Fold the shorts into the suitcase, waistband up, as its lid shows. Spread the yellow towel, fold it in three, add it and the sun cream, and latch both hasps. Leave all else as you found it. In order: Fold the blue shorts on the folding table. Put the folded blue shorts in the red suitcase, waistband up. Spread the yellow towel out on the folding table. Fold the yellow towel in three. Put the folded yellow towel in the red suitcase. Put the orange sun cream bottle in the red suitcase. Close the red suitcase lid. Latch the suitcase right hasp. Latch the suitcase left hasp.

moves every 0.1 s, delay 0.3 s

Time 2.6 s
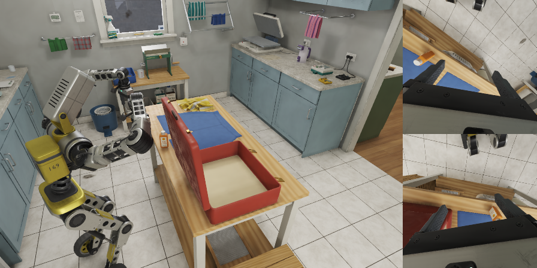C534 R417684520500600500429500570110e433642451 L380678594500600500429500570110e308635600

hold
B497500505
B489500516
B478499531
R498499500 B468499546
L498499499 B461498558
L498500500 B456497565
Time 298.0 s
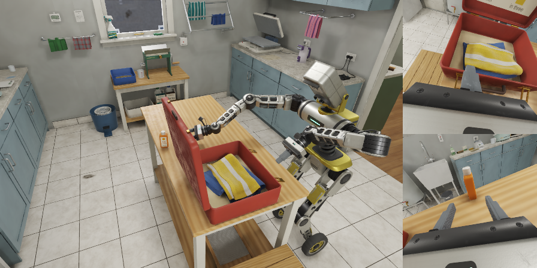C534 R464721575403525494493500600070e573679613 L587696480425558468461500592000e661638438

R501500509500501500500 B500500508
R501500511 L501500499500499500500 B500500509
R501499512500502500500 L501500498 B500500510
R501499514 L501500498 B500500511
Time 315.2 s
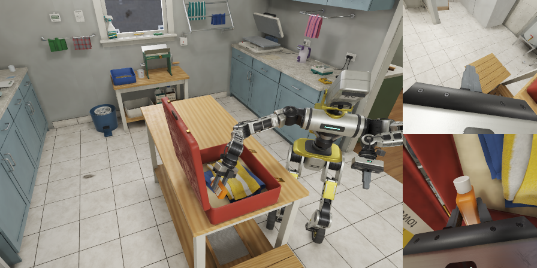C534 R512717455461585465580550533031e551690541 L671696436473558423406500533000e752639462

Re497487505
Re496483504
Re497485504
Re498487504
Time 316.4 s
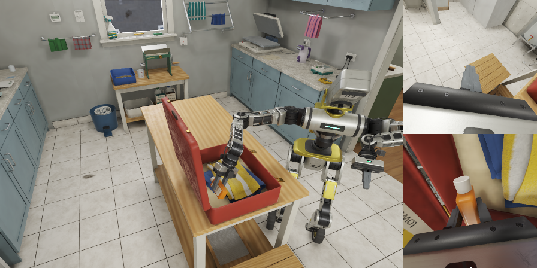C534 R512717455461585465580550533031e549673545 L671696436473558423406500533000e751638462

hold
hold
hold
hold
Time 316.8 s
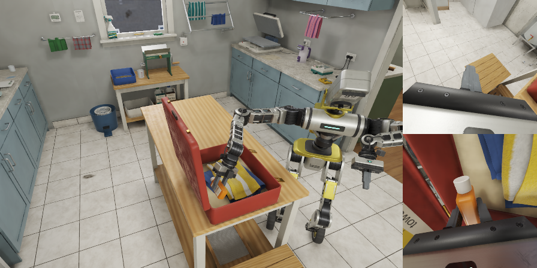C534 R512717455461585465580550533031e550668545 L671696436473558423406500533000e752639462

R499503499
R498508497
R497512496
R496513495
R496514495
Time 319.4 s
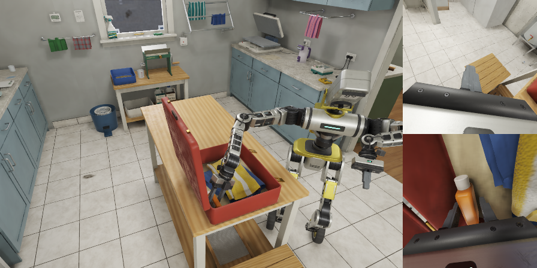C534 R509730451461585465580550533043e551672539 L671696436473558423406500533000e752639462

R510479508
R509479509
R506487506
R502496502
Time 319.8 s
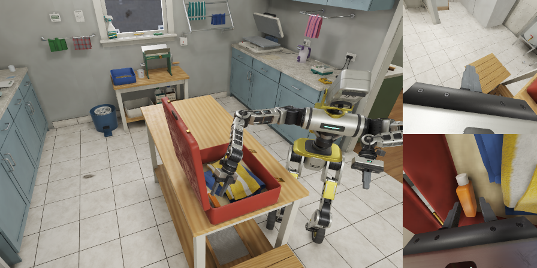C534 R513723454461585465580550533043e549669545 L671696436473558423406500533000e752639462

hold
hold
R502493503500501502500
R503487506499501504500
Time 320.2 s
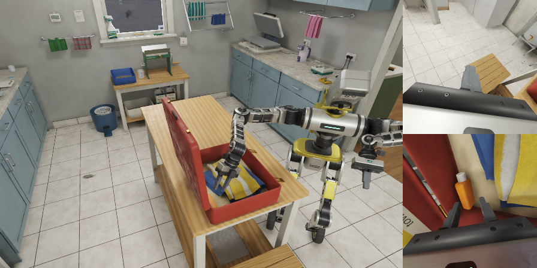C534 R515718456461585465580550533043e549669547 L671696436473558423405500533000e752639462

R503483509498501504500
R503481510498501505500e499494513
R502478511499501506500
R502476512499501506500
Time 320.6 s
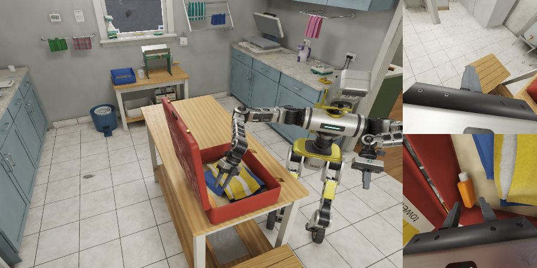C534 R516713459457583464578554531043e549668550 L671696436473558423406500533000e752639462

R500474513498501507500
R499472513498501507500
R497469513498501507500
R495467514498501508500
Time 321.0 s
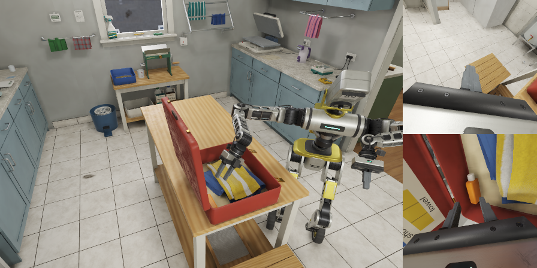C534 R517702464448577463573563529043e548666556 L671696436473558423406500533000e752639462

R492463516498502508500
R490459518498502508497
R488456519498501509497
R485454520497502509500
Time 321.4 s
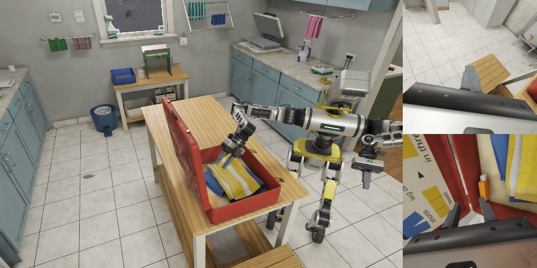C534 R515687471439569462565572525043e548665562 L671696436473558423405500533000e752639462

R483453520497502509500e502493511
R482453520498502509500e502492509
R482454519498502509500
R482457516498501509500
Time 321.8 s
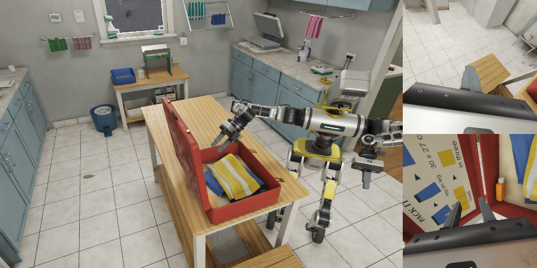C534 R509670478430560460557580521040e549665566 L671696436473558423406500533000e752639462

R483460513497501509500
R484464510497502509500
R485469507497502509500
R485472506498502509500
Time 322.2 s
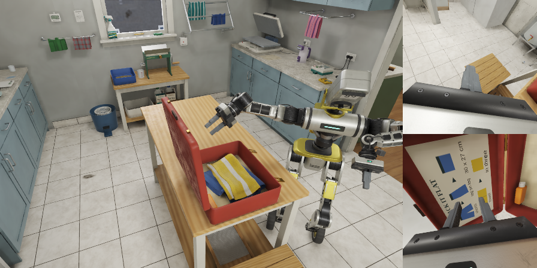C534 R500648487421547460545588516040e549662569 L671696436473558423406500533000e752639462

R484475505498502509500
R484477503497501509500
R484479502497501508500
R484481501498501507500
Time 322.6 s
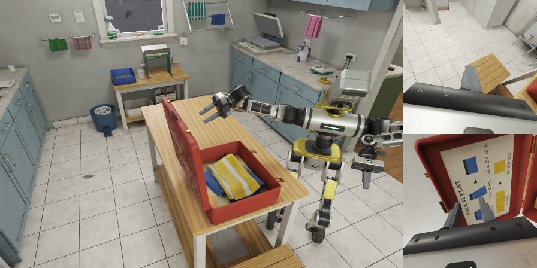C534 R494635490415535461533594512040e550660567 L671696436473558423406500533000e751639462

R485483500498501507500
R485485499498501507500
R486488498498501507500
R487490498498501506500
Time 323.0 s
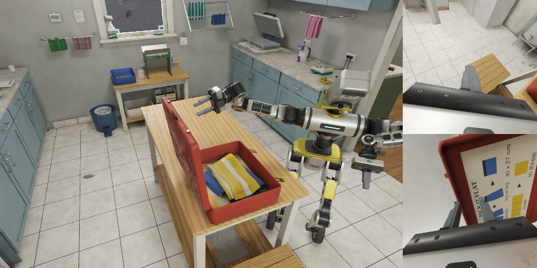C534 R487627490411525461523597509040e550659566 L671696436473558423406500533000e751639462

R489492498499501505500
R491493498499501504500
R495496498
R498499499
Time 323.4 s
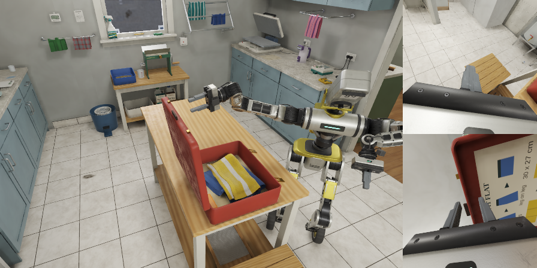C534 R481622489409514462513599505040e550658564 L671696436473558423406500533000e752639462

hold
hold
R496500499
R492501497500500500497
R488502495
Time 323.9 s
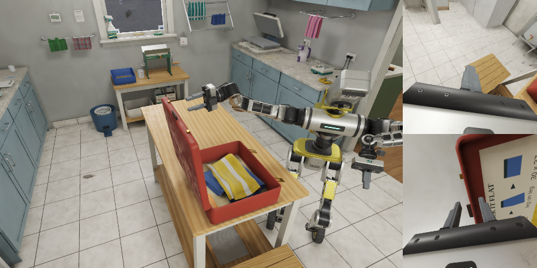C534 R479621489408513462512599505040e550657563 L671696436473558423406500533000e752639462

R486502494
R485501494e502492492
R485501494
R485501494500500499500
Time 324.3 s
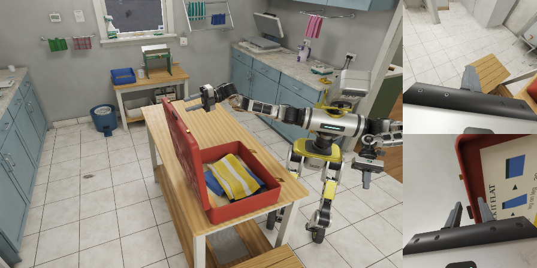C534 R476621487408513462512599505037e550657561 L671696436473558423405500533000e752639462

R485502493500500499497
R485502494
R486502495
R488501495501500500500
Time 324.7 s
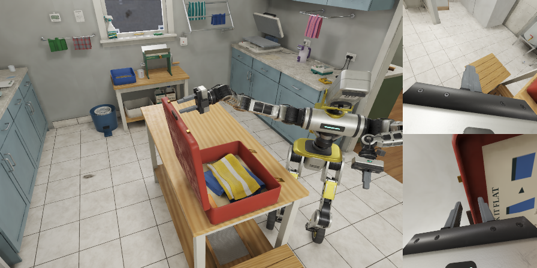C534 R468622484408514463513599505037e551653555 L671696436473558423406500533000e752639462

R491501496
R495501498
hold
hold
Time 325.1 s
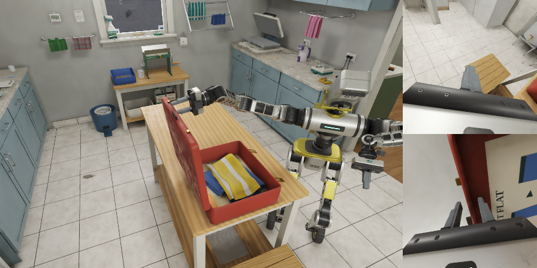C534 R462623482408514463513599506037e552651550 L671696436473558423405500533000e752639462

R500500500500500499495
R500500500
R501499500500500500495
hold
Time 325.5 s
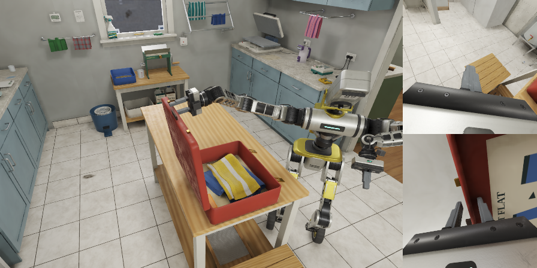C534 R462623482408514463513599506029e552651550 L671696436473558423406500533000e752639462

R499500501500500500495
hold
R500500499500500500495
hold
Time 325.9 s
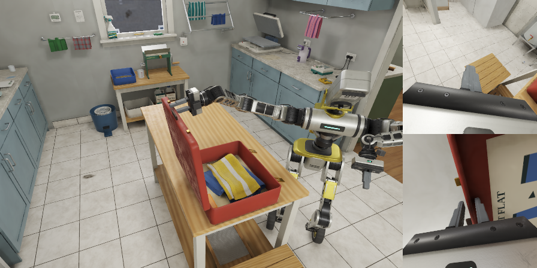C534 R462623482408515463513599506019e552651550 L671696436473558423405500533000e752639462

R500500500500500500496
hold
R500500501500500500497
hold
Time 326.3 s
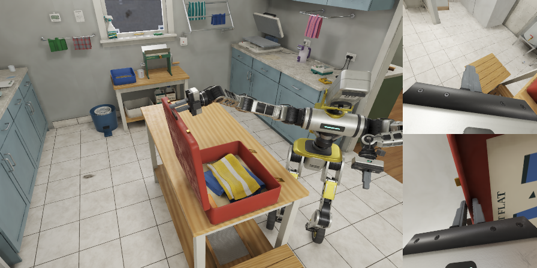C534 R462623481408515463513599506010e553651549 L671696436473558423405500533000e752639462

R500501500500500500497
hold
hold
R505500502500500501505
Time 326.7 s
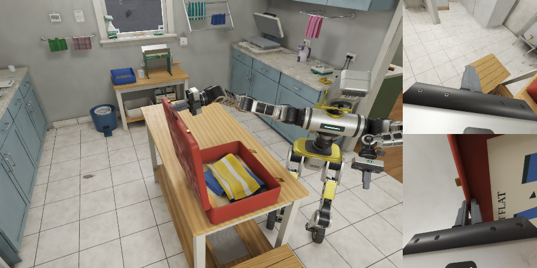C534 R462622482408514463513599505008e552651550 L671696436473558423405500533000e752639462

R510498504499500503500
R514498506498500504500
R517498507498500505500
R519498508498500505500
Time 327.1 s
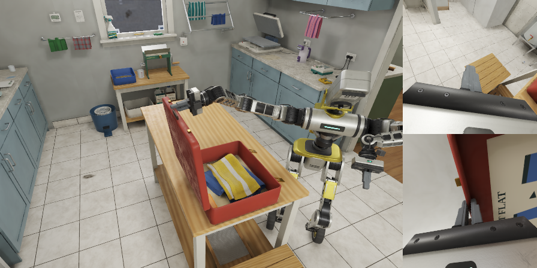C534 R464622482408512463511599504008e552653552 L671696436473558423406500533000e752639462

R520498508498499506500
R521499508497499506500
R522499509497499506500
R522500509497499506500
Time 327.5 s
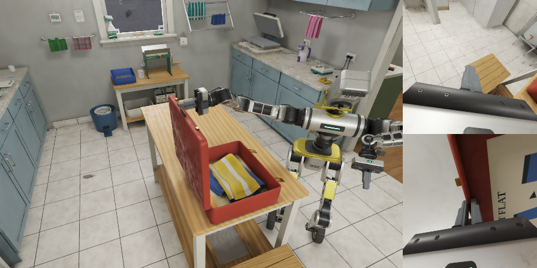C534 R472621486407502463502600501008e550658561 L671696436473558423406500533000e752639462

R523501510497499507500
R523501510497499507500
R523502510497499507500
R522503510497499506500
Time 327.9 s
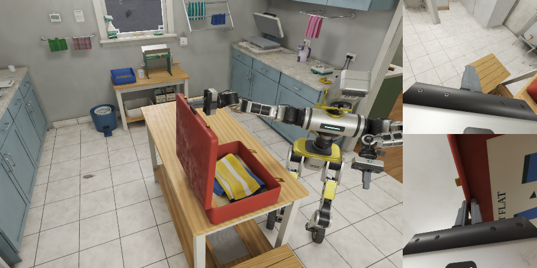C534 R481621489407492463492600497008e549662567 L671696436473558423406500533000e752639462

R521503509498499506500
R520504509498499506500
R519504509498499506500
R517504508498499505500
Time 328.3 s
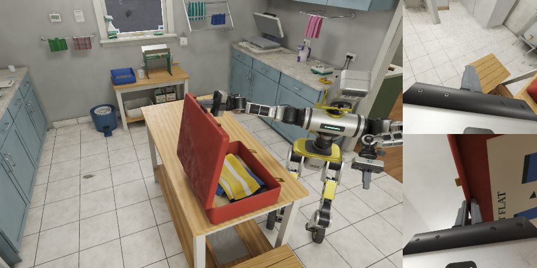C534 R491622493409480464481598492008e550668575 L671696436473558423405500533000e752639462

R516504507498499505500
R514504507498499504500
R511503506499499503500
R506502504
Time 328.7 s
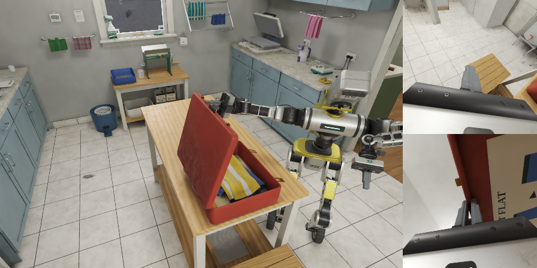C534 R500624497412469464471595488008e551673581 L671696436473558423405500533000e752639462

R501500502500500500500
hold
hold
R500499501500500498510
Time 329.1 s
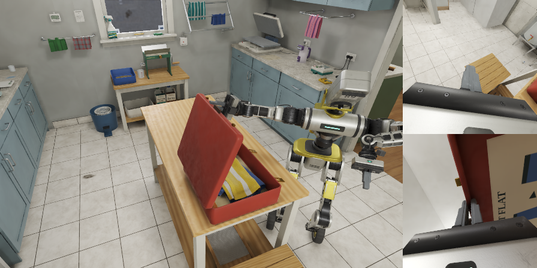C534 R504625498413465465468594487008e551675583 L671696436473558423405500533000e752639462

R501499502501500496507
R503500502502500495500
R505502501503500494503
R507503502503500493500
R509504503503500493504
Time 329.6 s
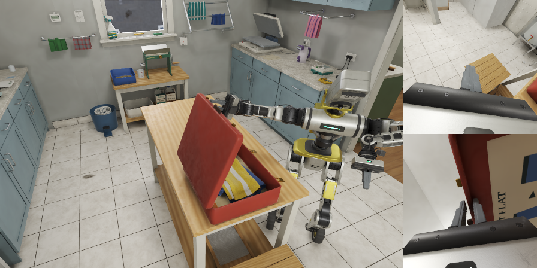C534 R504625499412469464471595488015e551674583 L671696436473558423406500533000e752639462

R511505504503500492500
R511505504503500492500
R512506505503500493500
R513507505503500493505
